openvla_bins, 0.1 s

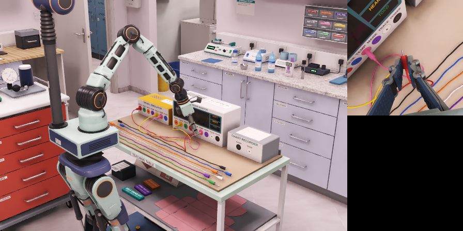R 115 83 2319, 35 84 41, 21 36 -91, 13. Base. Camera 1036, 0 -93 -36

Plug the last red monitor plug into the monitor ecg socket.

118 122 143 128 105 119 0 128 128 128
